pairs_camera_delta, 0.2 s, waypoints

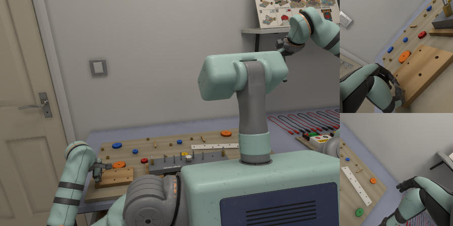R 385 -132 827, 6 93 35, -14 -34 93, 81, tips 13 -10 103, 18 89 104, 3 90 105. L -262 244 851, 4 90 44, 13 43 -89, 0, tips 15 -30 90, 16 -45 91, 6 -36 60. Base. Camera 1382, -6 -93 -36

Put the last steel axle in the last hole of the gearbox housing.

R: position x=+0 y=+0 z=+0 rotation rx=+0.0 ry=+0.0 rz=+0.1 | L: position x=+0 y=-9 z=-3 thumb thumb_x=+1 thumb_y=-2 thumb_z=-1 index index_x=+0 index_y=+3 index_z=-1 middle middle_x=+0 middle_y=+0 middle_z=-3 | base forward=+0 left=+0 turn_left=+0.0
